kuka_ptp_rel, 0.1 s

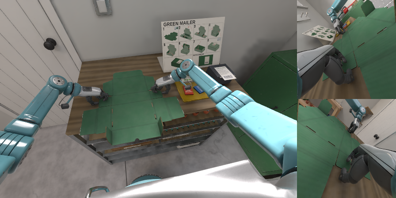R joints 52 22 -37 51 85 -71 -76, 565 -166 3, 4 16 -99, 20 96 17, 14, tips 17 25 109, 17 66 108, 6 43 74. L joints 52 22 -36 51 84 -71 -76, 565 166 3, 3 -16 -99, -20 97 -16, 14, tips 17 -26 109, 17 -65 108, 7 -44 74. Torso joints 357. Base. Camera 125 -15 545, 60 -12 -79, -20 -98 0

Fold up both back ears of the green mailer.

R: PTP_REL {A1 0.01, A2 0.31, A3 -0.02, A4 1.31, A5 -0.18, A6 -0.25, A7 1.20}
R: GRIP(11.8)
R: SET_thumb({thumb_x 0.6, thumb_y 1.0, thumb_z -0.6})
L: PTP_REL {A1 0.22, A2 0.12, A3 0.00, A4 0.63, A5 -0.11, A6 -0.28, A7 0.76}
L: GRIP(11.2)
L: SET_thumb({thumb_x 0.2, thumb_y -0.8, thumb_z -1.6})
